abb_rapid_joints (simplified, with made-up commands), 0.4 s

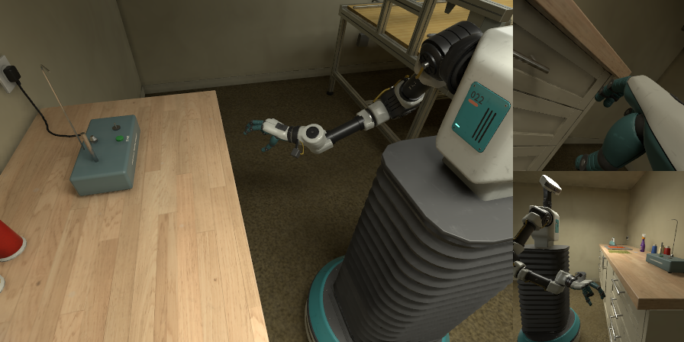R joints -22 38 91 -72 -37 120, 408 -490 28, 57 -40 -72, 59 -41 70, 80, tips 15 0 124, 24 94 125, 6 94 125, -10 40 66, -21 39 60. Torso joints 315. Camera 579 369 705, -14 -71 -69, -98 20 0
MoveAbsJ [-22.4,37.6,90.6,-72.3,-37.5,120.2], v10, fine, tool0;
g_MoveTo 79.6;
Set_thumb [15.2,-0.2,124.3];
Set_index [24.0,94.4,125.4];
Set_middle [6.0,94.4,125.2];
Set_ring [-9.8,40.2,66.1];
Set_little [-21.2,38.8,59.7];
Set_torso [315.2];

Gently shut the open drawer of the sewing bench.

Stop;
